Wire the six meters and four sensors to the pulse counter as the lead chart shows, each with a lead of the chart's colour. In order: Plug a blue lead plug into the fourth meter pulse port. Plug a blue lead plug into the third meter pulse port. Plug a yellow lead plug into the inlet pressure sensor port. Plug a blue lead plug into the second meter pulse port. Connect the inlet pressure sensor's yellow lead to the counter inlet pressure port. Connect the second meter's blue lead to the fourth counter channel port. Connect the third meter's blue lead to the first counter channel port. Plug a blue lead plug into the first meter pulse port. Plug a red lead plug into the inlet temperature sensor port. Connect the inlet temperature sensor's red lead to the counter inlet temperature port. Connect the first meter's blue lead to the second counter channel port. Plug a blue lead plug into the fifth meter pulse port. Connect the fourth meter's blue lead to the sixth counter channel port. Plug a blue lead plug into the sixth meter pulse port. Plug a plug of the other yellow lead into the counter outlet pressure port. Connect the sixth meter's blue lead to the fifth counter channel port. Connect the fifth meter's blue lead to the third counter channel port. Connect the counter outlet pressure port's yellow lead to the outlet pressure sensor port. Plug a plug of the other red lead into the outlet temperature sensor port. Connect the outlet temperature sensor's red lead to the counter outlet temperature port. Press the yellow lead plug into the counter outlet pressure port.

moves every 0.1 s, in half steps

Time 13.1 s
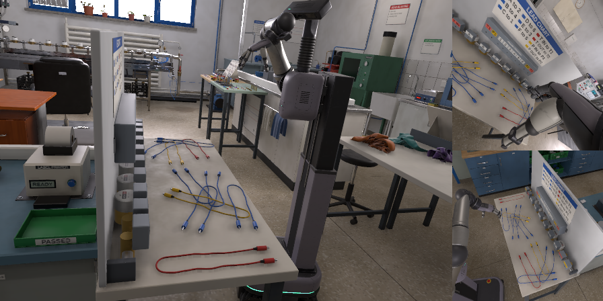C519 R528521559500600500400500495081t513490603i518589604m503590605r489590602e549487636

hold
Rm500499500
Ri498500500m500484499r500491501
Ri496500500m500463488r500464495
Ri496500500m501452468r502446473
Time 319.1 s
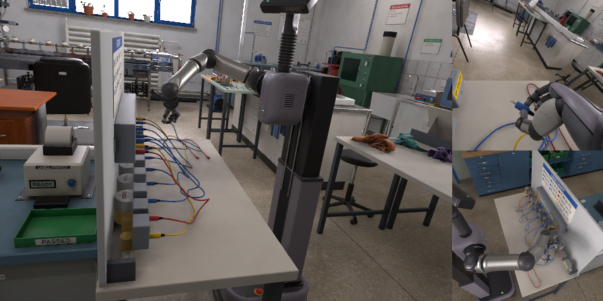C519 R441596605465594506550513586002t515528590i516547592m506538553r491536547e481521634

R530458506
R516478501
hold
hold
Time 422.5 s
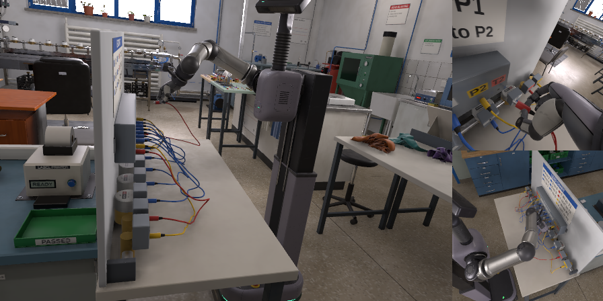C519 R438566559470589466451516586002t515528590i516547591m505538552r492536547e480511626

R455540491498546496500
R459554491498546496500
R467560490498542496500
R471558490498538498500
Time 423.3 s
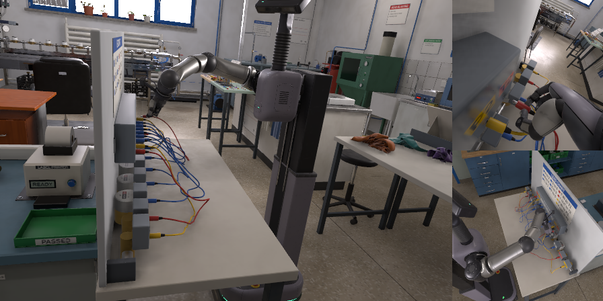C519 R428581557463590477485519597002t515528590i516547591m505538552r492536547e480524610

R502500500
hold
hold
R492500501500498500500
R484500501500494498500
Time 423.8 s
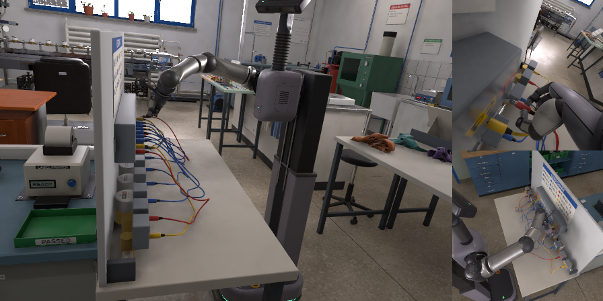C519 R428581557463590476485519597002t515528590i516547591m505538552r492536547e480524610

R480500499
R480498497
R482498495
R484498495
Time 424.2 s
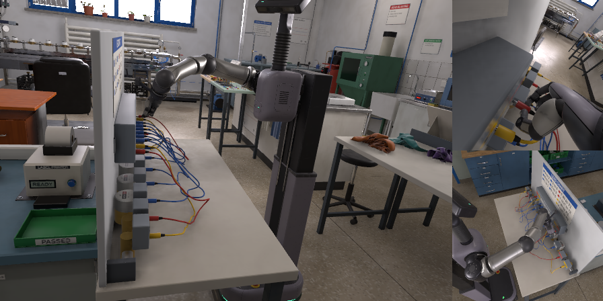C519 R423581557465590476483519597002t515528590i516547591m505538552r492536547e480526609

R490498497
R494498498
hold
hold
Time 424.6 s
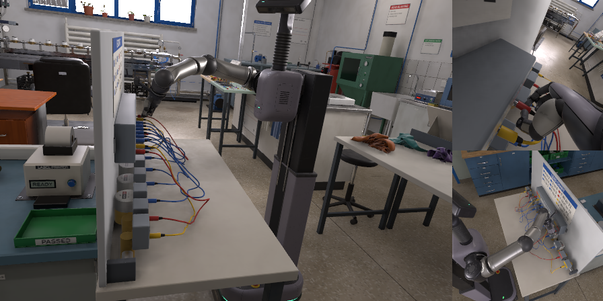C519 R423581557464590475482519597002t514529590i516547591m505538552r492536547e480526608

hold
R494498496t504520488i505480484
R492498495t504521487i505480483
R487498493t504523486i505478482
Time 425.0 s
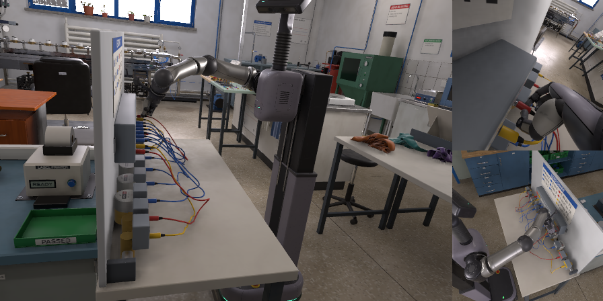C519 R422581556464590476483519597002t514529590i515547591m505538552r492536547e480527607

R485498493
R483498493
R481500491
R481500491
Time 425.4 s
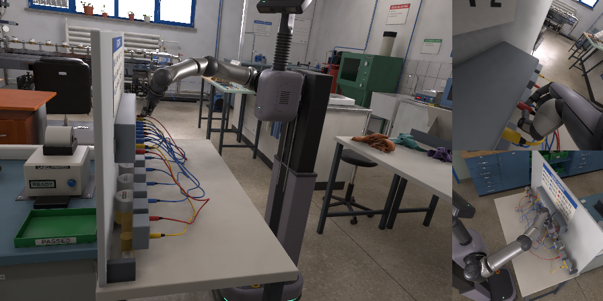C519 R422581556464590476483519597001t512530590i515548592m505538552r492536547e481528605

R481500491
hold
R490500495
R496500496
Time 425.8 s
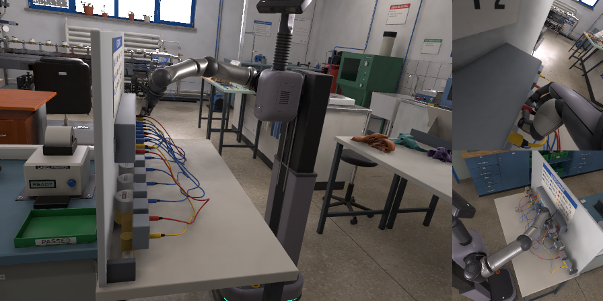C519 R421581556464590476483519597001t512530590i515548592m505538552r492536547e481528605

R502500500
R506502502
R508500503
R508500503t505522484
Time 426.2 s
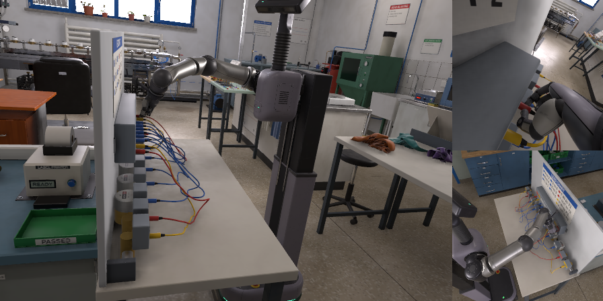C519 R421581556464590475482519597001t514529590i516548592m505538552r492536547e480527607

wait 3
R504498502t503518488i504482487
Rt500507497i501493497
R502498502t500499500i500501500
R502496500t500498500i500502500
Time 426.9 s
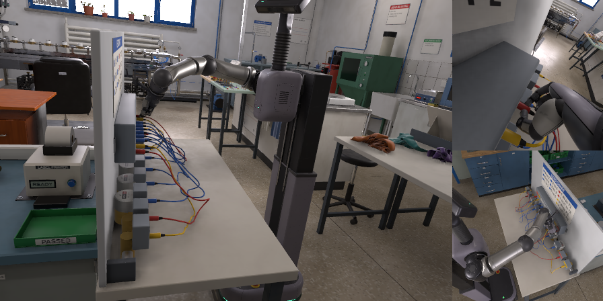C519 R421581556464590475482519597002t514529590i515547592m505538552r492536547e480526607

R504492502t500497500i500503500
R506484504t500496500i499504500
R508472505504500504500t500493500i499509499m500499504r500499504
R510464505506500506500t500496500i499507499m500500505r500498505
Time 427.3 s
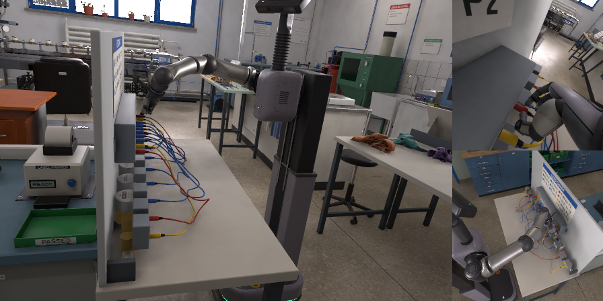C519 R422579557464590476482519597009t514524591i515553592m505538553r492536547e480525608

R516464493511498509500m500498507r500498506
R521470479515496511500i500501500m500499506r500499505
R523482460519494515500
R523492450519496515500i500499500m500500503r500500502
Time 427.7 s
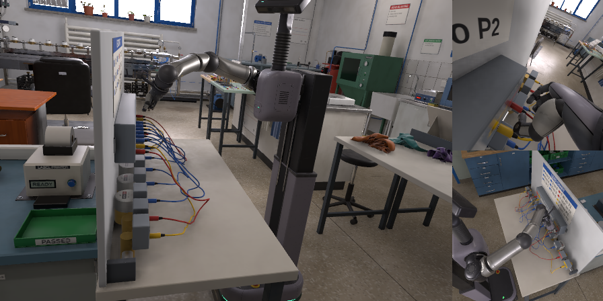C519 R425573554459589483480509597013t514522591i514557592m505536561r492534554e483523604

R521502450515496513500
R515506461511498509500r500500501
R508504477506498506500
hold
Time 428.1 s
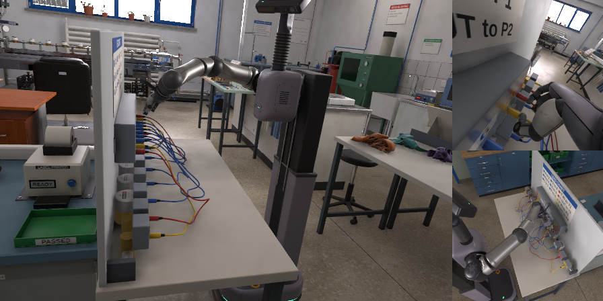C519 R427574547453588489478500597013t514522591i514557592m505536562r492534555e488526594

hold
hold
R500510498
R498522496
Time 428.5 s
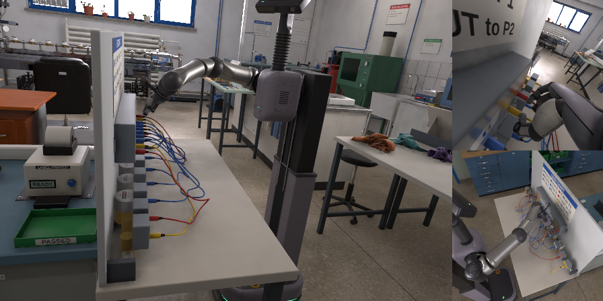C519 R427575547453588489477500597013t514522591i514557592m505536562r492534555e488527594

R494528494
R494528496
R494522498
R496516500
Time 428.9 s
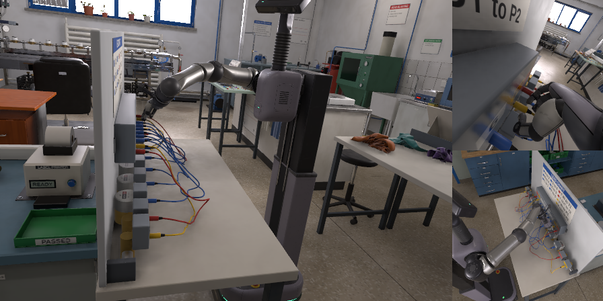C519 R426580546453588489477500597013t514522591i514557592m505536562r492534555e489531592

hold
hold
hold
Rt501504500i501496500
Rt501505500i501495500
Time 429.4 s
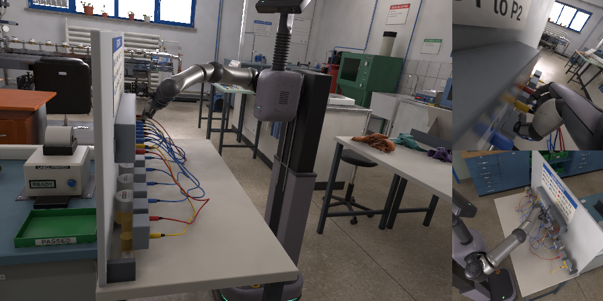C519 R425581546453588489477500597012t514522591i515556592m505536562r492534555e489532592

Ri500495500
Rt500503500i500495500
Ri500495500
Rt500501500i501495500
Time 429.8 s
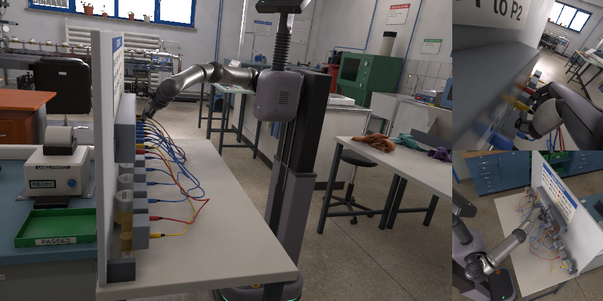C519 R425581546453588489477500597004t515527591i515550592m505536562r492534555e489532592

Rt500502500i500500499
Rt500503500
Rt500504497i501494496m500500499r500500499
Rt501509494i502488494m500500497r500500497
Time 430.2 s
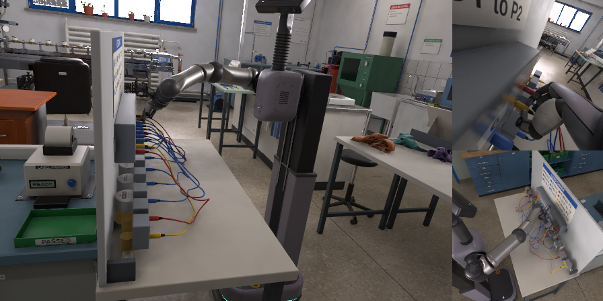C519 R425581546453588489477500597002t515529590i515549591m505536562r492534555e489532592

Rt501505497i502491497
Rt501506497m500500497
Rm500500497r500500498
Rr500500498
Rt500508496i500492496m500500497r500500498
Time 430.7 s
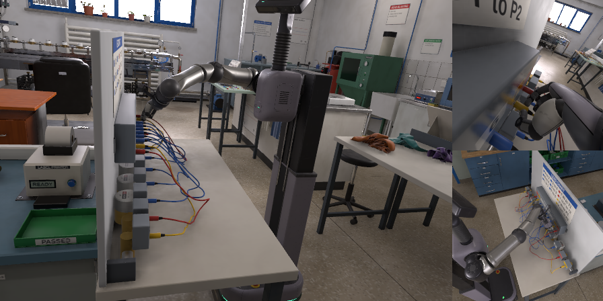C519 R425581546453588489477500597002t515528590i517548592m505537557r492534552e489532592

Rt501509495i501491494r500500498
Rt501511495i501490494m500500497r500500498
Rr500500498
Rt501512494i501488492r500501498
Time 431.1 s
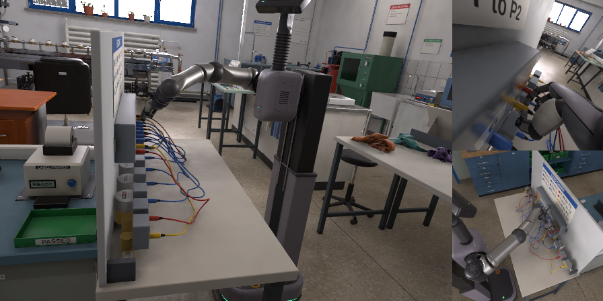C519 R425581546453588489477500597002t515528590i518548592m505537554r492534549e489532592

Rt501513493i500486491m500501499
Rt502515491i501485489m500501499
Rt502513493i503487491r500501499
R502500500t502508496i502491495m500501499
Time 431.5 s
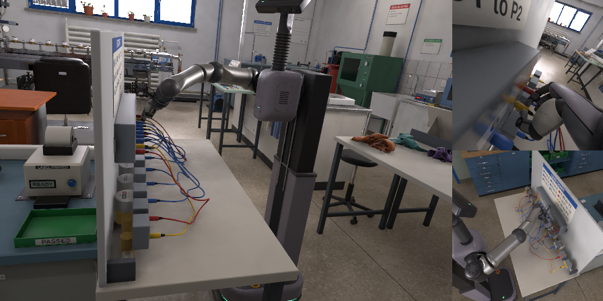C519 R425581546453588489477500597002t515528590i515548592m505538553r492535548e489532592

R500500496t501510495i502489493
R498500494r499501499
R491498491t501513493i501487491
R489498491500498502500t502515492i502484489
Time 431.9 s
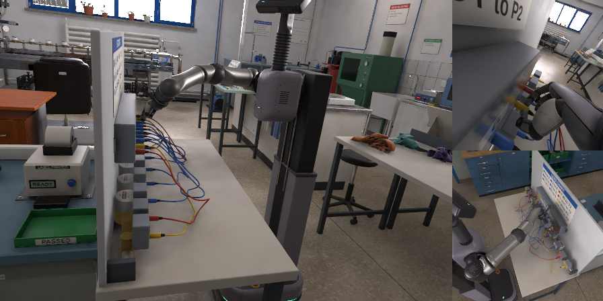C519 R425581546453588489478500597002t514529590i516548592m505538552r491536547e490533590

R487500491t503517490i503482487
R485500491t504519488i504480484
R485500491t505521486i505479482
Rt505522485i506478481
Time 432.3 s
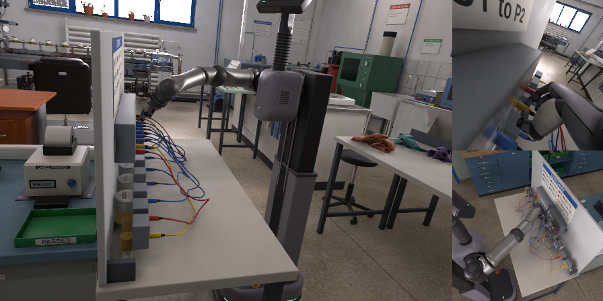C519 R424580545453587489477500597002t513529590i515548592m505538552r491536546e491535588

R487502493
Rt505521485i506478482
R494502496
R502500500
